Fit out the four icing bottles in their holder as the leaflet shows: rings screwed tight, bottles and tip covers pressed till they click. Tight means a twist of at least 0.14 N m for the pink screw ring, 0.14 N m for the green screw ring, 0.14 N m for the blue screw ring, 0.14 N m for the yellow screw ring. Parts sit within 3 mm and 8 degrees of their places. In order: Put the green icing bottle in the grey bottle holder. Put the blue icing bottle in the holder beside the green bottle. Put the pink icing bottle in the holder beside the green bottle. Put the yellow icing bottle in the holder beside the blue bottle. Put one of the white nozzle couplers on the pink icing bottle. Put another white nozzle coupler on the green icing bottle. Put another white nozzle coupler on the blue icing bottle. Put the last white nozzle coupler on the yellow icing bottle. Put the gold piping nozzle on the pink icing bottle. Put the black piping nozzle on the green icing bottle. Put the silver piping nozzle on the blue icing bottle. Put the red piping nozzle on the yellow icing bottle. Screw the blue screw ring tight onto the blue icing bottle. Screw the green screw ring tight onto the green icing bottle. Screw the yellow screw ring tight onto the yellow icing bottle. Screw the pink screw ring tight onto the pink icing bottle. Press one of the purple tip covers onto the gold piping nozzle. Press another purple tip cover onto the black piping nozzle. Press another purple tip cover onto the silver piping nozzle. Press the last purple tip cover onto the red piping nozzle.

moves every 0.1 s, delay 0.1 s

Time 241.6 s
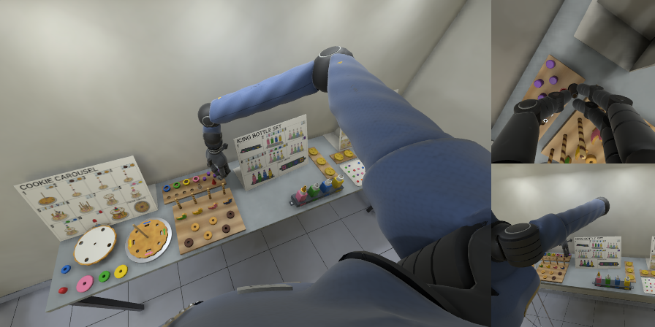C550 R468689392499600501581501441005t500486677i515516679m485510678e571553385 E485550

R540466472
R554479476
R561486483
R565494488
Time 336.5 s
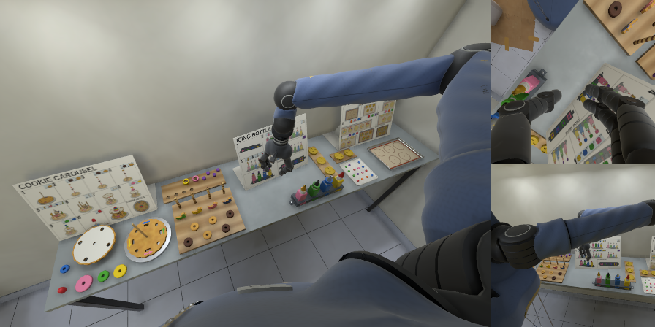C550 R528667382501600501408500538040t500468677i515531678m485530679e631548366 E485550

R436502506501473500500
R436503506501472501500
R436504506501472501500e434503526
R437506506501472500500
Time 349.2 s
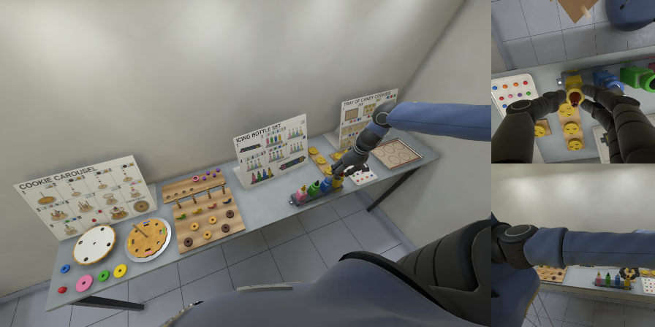C550 R621687389500600504401500511024t500477677i515523678m485524679e684552308 E485550

R499500498500546500500
R499499498500546500500
R499499498500547500500
R499499499500547500500e492501515
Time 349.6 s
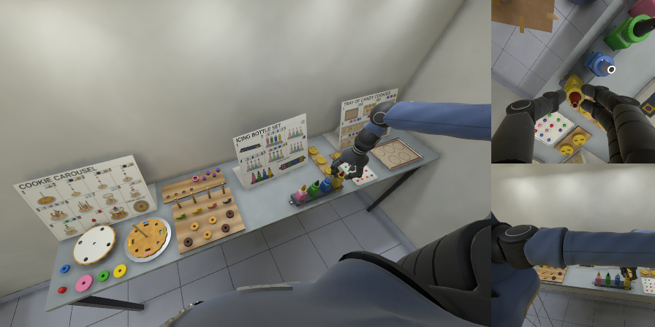C550 R621687389503600503430500572024t500477677i515523678m485524679e683552310 E485550

R499499499500547500500
R499499500500548500500
R499499500499548500500
R500499500499549500500e493502513
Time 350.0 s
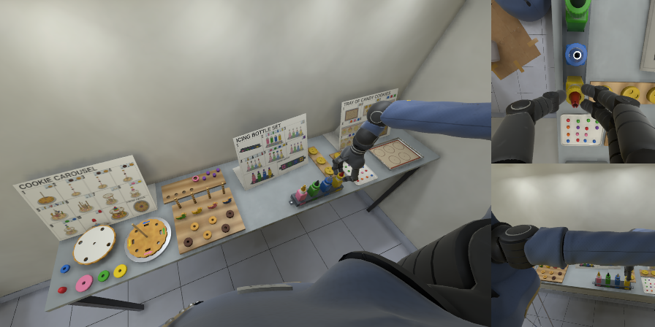C550 R621687389504600501484500599024t500477677i515523678m485524679e682552312 E485550

R500499500500547500500
R500499500500540500500
R500499499500530500500
R500499499501516500500
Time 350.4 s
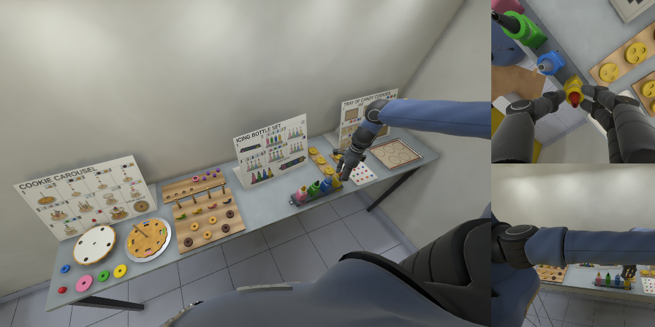C550 R620687389503600498545501589024t500476677i515523678m485524679e681553313 E485550

R501499499501506500500
R501499499
hold
Rt500509497i500494498m500492498
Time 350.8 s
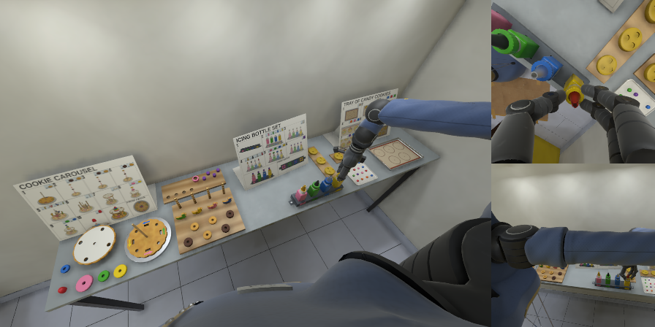C550 R620687389503600498554500584026t500475677i515523678m485524679e682553313 E485550

Rt500503499i500498499m500498499
Rt500499500i500501500m500501500
Rt500498500i500503500m500503500
Rt500497500i500504500m500504500
Rt500495500i500505500m500505500
Rt500495499i500504500
Rt500497499i500502500m500502499
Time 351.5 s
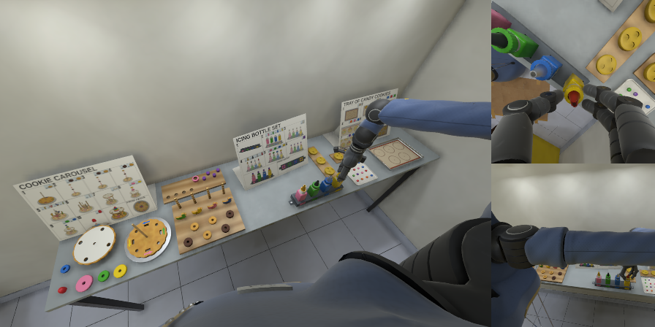C550 R620687389503600498554500584036t500470677i515528678m485529679e682553313 E485550

Rt500500499m500500499
hold
R499499499500497500500
R500497498501487502500e498498504
R500496498501475503500
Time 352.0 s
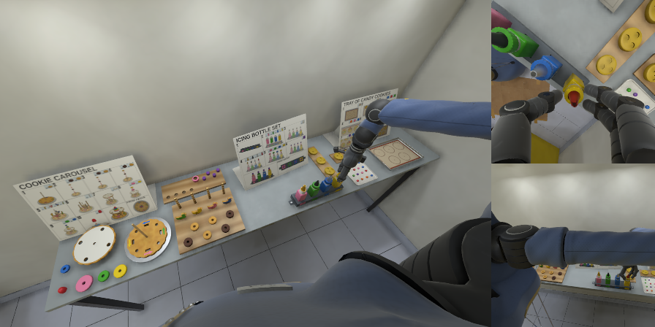C550 R620687389502600498547500588037t500470676i515529678m485529678e682553312 E485550

R501495498501463502500
R500496498501455501500
R500497499501451500500
R500499499500451500500e496497509
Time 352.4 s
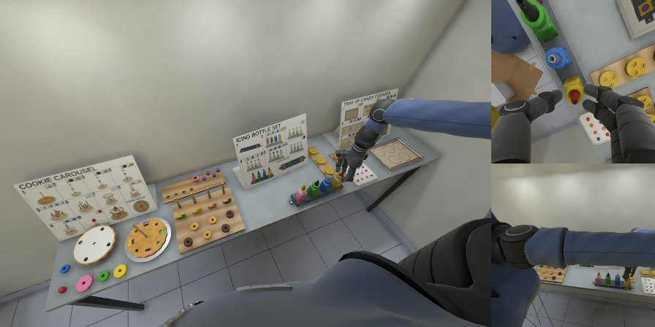C550 R621685389500600500487500599037t500470676i515529678m485529678e683552310 E485550

R500499499500452500500
R500498500500452500500
R501499498500452500500
R501500499501451500500
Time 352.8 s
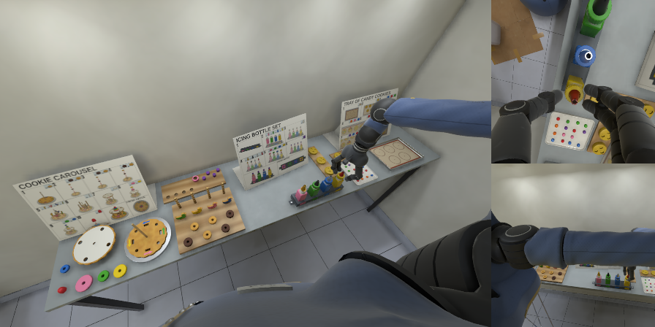C550 R621685389500600500426500567037t500470676i515529678m485529678e683551310 E485550

R500500500501451500500e495498510
R500499500501452499500
R499498500501452499500
R499499499500452500500
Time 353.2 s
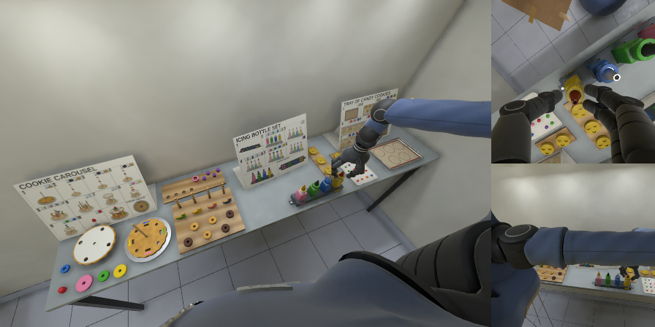C550 R622686389500600500401500510037t500470676i515529678m485529678e683551310 E485550

R499499500500451500500
R499499500500452500500e495499510
R499499499501452500500
R499499500501451500500
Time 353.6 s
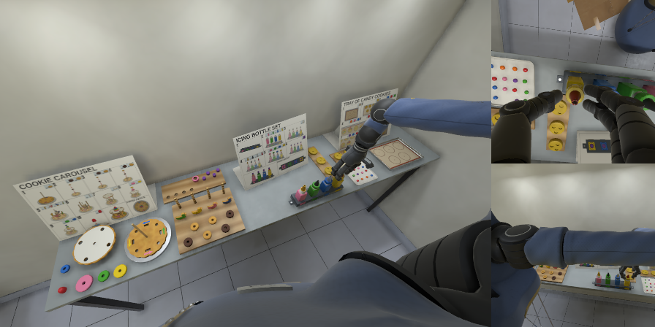C550 R621685390500600500424500435037t500470676i515529678m485529678e683551310 E485550

R499500499501452500500e494499512
R498501499501451500500
R499501499501453499500
R499502498500459499500
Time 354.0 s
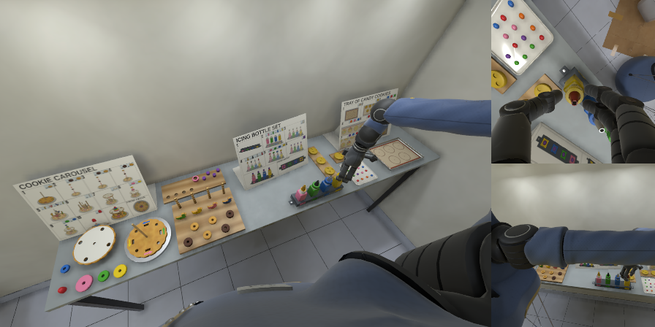C550 R621686390500600500484500401037t500470676i515529678m485529678e683550311 E485550

R499502499500467500500t500503500i500497500m500497500
R499501499500481500500t500504500i500495500m500495500e495498510
Rt500504500
R499499499t500504500i500495500m500495500
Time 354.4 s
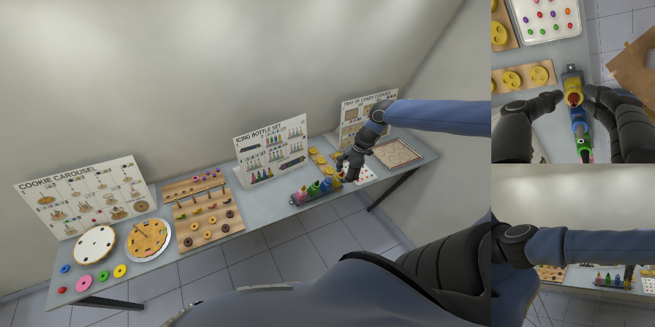C550 R621687390500600500516500401030t500473676i515525678m485526678e682550312 E485550

Rt500504500i500495500m500501500
Rt500499500i500495500m500501500
Rt500502499i500499499m500497499
Rt500506498i500496498m500493498
R500499499500501500500t500507498
R500499499500510500500t500508498i500495499
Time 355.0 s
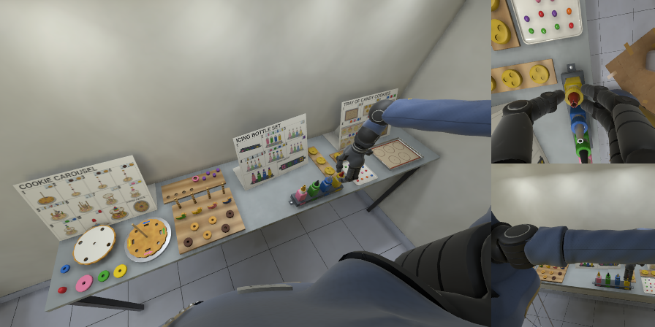C550 R621687390500600500515500401026t500475676i515523678m485524678e682550312 E485550

R500499499500523500500m500494499
R500499498500535500500i500494498
R500499498500543500500t500508497i500493498m500492498
R500499498500547500500t500509497i500492498m500491498e496501508
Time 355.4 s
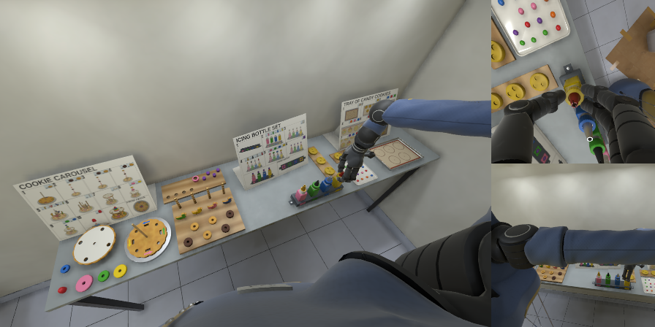C550 R621687390500600500469500405025t500476676i515522678m485524678e683551311 E485550

R500499498500549500500t500511496i500492497m500490497
R500499499500549500500
R500499499500548500500
R500499499500549500500t500510497i500491497e495500510
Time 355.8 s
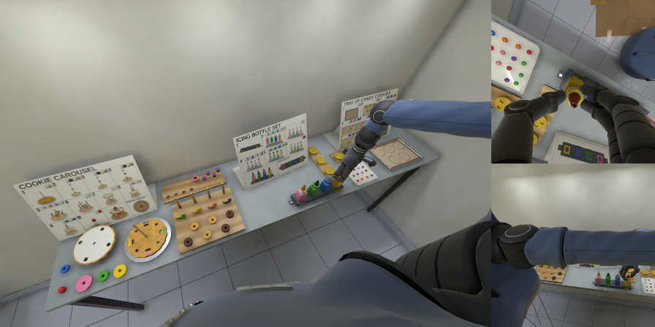C550 R621687390500600500419500441024t500476676i515522678m485524678e683551311 E485550

R500499499500549500500
R500499499500548500500
R500499499500548500500
R500499499500549500500
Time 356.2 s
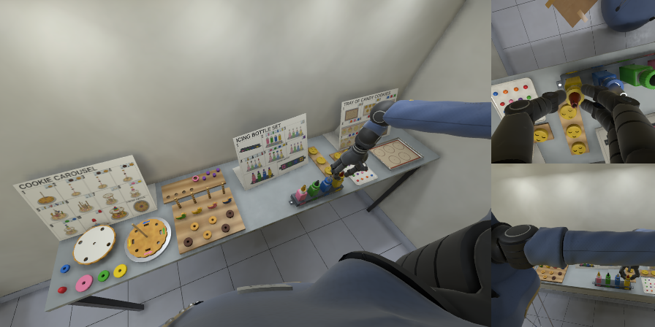C550 R621687389500600500400500508024t500477676i515523678m485524678e683551310 E485550

R500499499499549500500e495500510
R500499500499549500500
R500499500500548500500
R500499499500548500500
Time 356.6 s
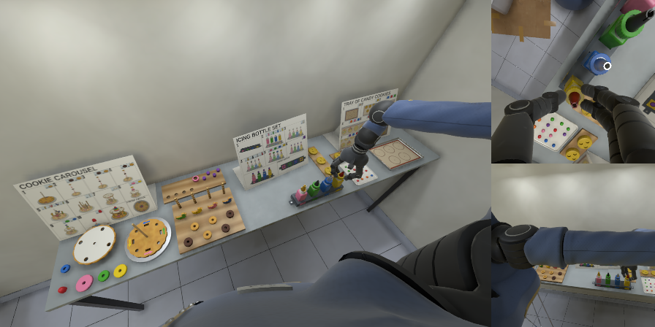C550 R621687389500600499431501572024t500476676i515523678m485524678e683552311 E485550

R500499500500549500500
R500499500500548500500e495500510
R501499500500548500500
R501499500500549500500
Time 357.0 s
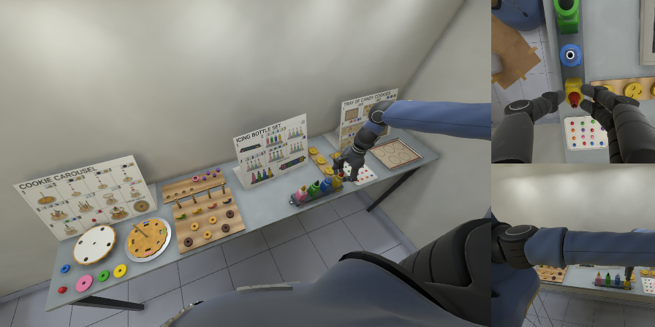C550 R620687389500600500494500600024t500476676i515522678m485523678e683552311 E485550

R501499499500543500500
R501499499500534500500
R501499499500522500500
hold
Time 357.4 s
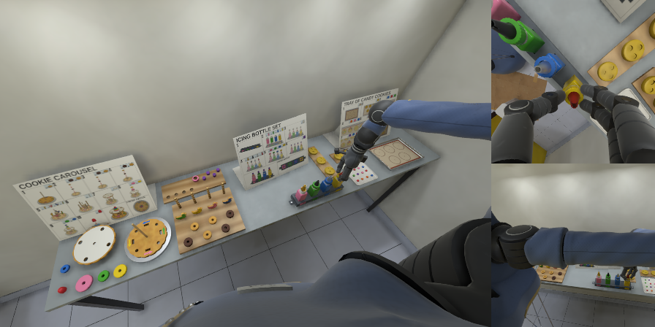C550 R620687389500600499552501586024t500475676i515522678m485523678e683553311 E485550

hold
R501499498500500499500
Rt500507498i500496499m500495499
Rt500501500i500499500m500499500
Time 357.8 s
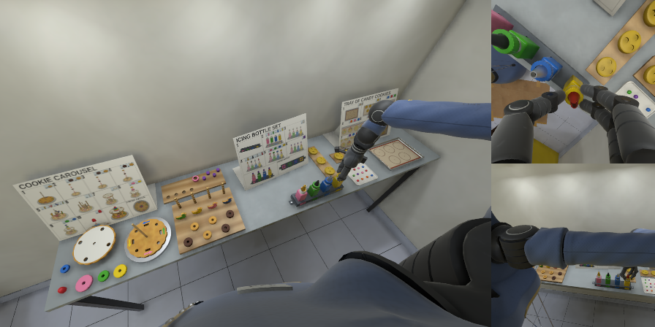C550 R620687389500600499553500585024t500475676i515522678m485523678e683553311 E485550

Rt500499500i500501500m500501500
Rt500498500i500503500m500503500
Rt500497500i500504500m500504500
Rt500497500m500504500
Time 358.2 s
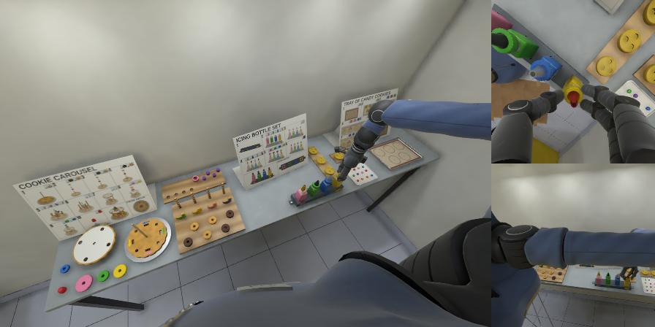C550 R621687389500600499553500585030t500472677i515525678m485525678e683553311 E485550

R500499499
Ri500502500
Ri500502500m500501500
hold
R499498499500496500500
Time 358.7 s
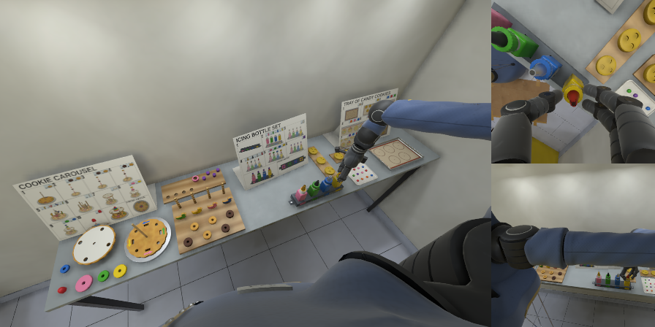C550 R621687389500600499553500585035t500470677i515528678m485528678e683553311 E485550

R499497499500485500500
R499496499501472500500
R500496498501461500500e497498506
R500496498500454500500e496496508
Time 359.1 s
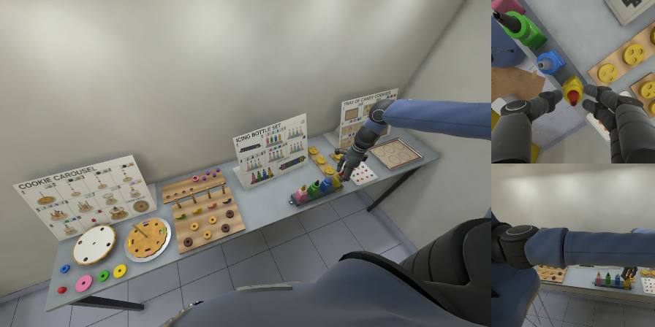C550 R621686389500600500511500599035t500470677i515528678m485528678e683552310 E485550

R500497499500451500500e496497508
R500499499500450500500
R501500498500451500500
R500499498500451500500
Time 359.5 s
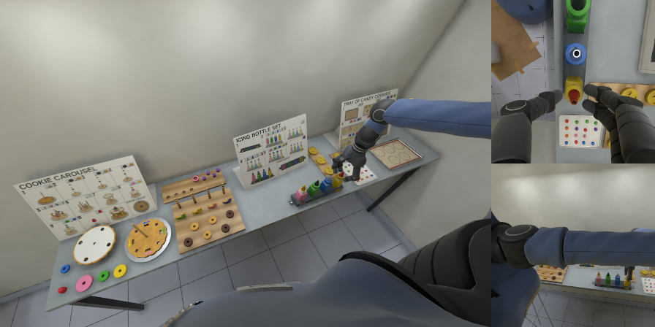C550 R621686389500600500449500586035t500470677i515528678m485528678e683552310 E485550

R500499499501450500500
R500499499501450500500e495499510
R500499499501451499500
R500499500501451499500
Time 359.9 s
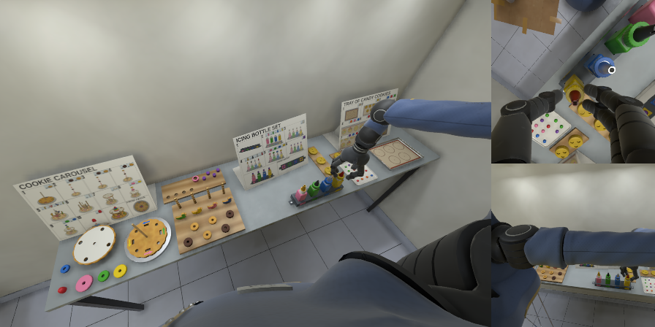C550 R621686389500600501402500521036t500470677i515528678m485528678e683551310 E485550

R500500499500450500500
R500499499500451500500e495498510
R499499500500451500500
R499499500501451500500
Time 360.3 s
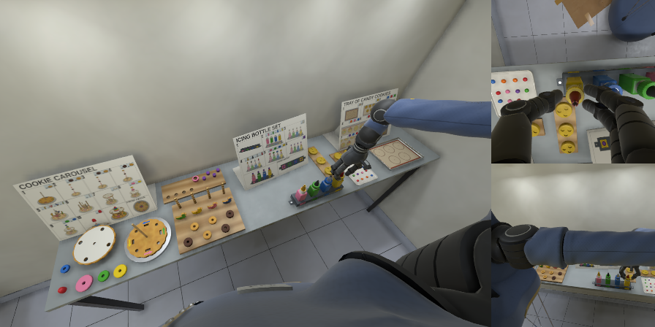C550 R621686390500600500409500459036t500470677i515528678m485528678e683551310 E485550

R499499499501450500500
R499498499501451500500
R498499500501451499500e494496513
R498499500501451499500
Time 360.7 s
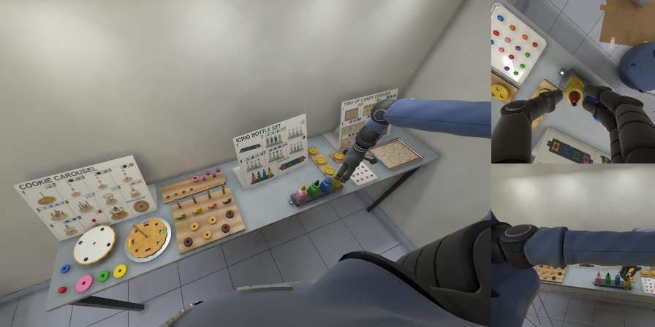C550 R621686390500600500469500405036t500470677i515528678m485528678e683550311 E485550

R498498500500451500500
R499499498500451500500
R499500499501451500500
R499501499501450500500
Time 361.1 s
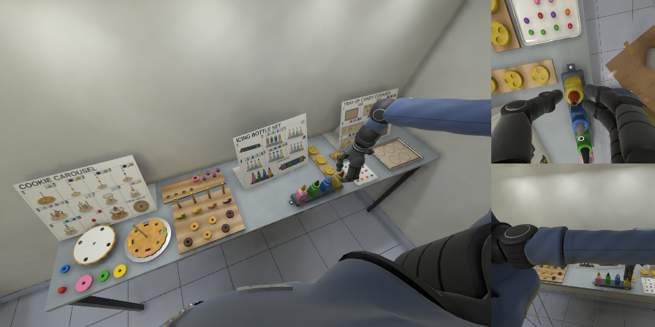C550 R621686390499600500531500405036t500470677i515528678m485528678e682550311 E485550

R499502498500454500500e494497512
R499503498500462500500
R499502499501473500500t500506500i500495500m500495500
R499501498501487500500
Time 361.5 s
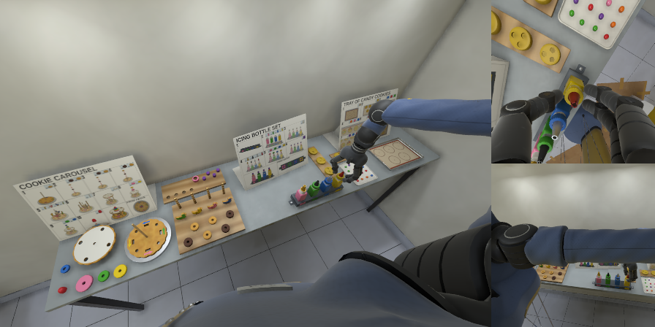C550 R621687390499600500577500436034t500471677i515528678m485528678e682549312 E485550

R499499498500496500500t500506500i500495500m500495500
Rt500500499i500495500m500495500
R500499499t500500499i500495500m500499500
Rt500504498i500499499m500498499
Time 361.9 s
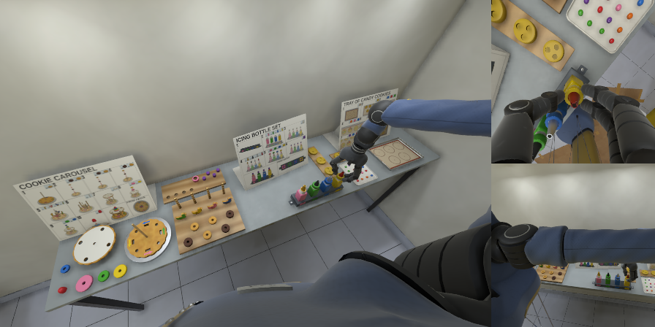C550 R621688390499600499579500439027t500473677i515522678m485524679e682549312 E485550

Rt500511497i500496498m500494498
Rt500517495i500492497m500490497
R499499499500505500500t500519494i500489496m500488496
R500499498500516500500t500517494
R501499498500528500500
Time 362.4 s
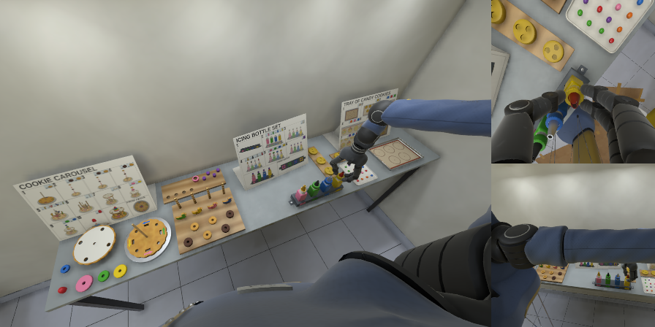C550 R620688390499600499576500435024t500476676i515522678m485523678e682550312 E485550

R501499498500538500500m500487495
R501499498500545499500
R501499498500549499500e495500510
R501499498500549500500
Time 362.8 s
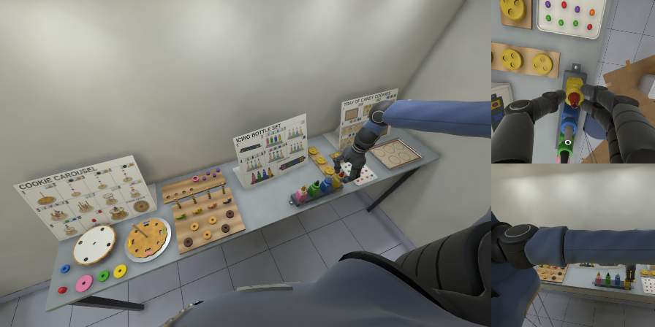C550 R621688390500600500528500404024t500476676i515522678m485523678e682550312 E485550

R501498499500548500500
R501499498499549500500
R500499498499549500500
R500498498500548500500e496500508
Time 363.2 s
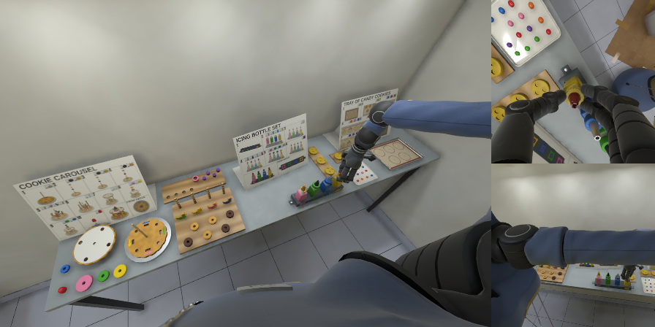C550 R621688390500600500458500409024t500476676i515522678m485524678e683551311 E485550

R500498498500548500500
R500498498500549500500
R500499498499548500500
R500498499499548500500
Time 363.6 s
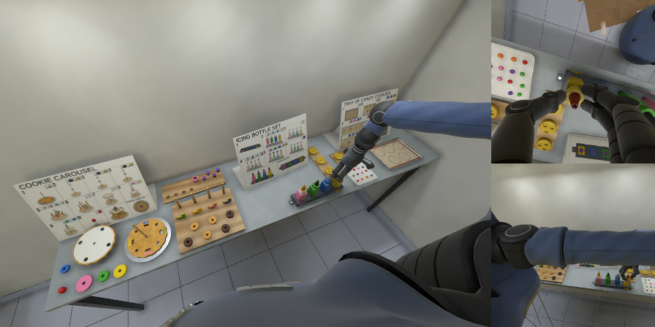C550 R621688389500600501409500460024t500477676i515522678m485524678e683552311 E485550

R500498499500549500500e496500508
R499498499500548500500
R499498499500549500500
R499499499500549500500
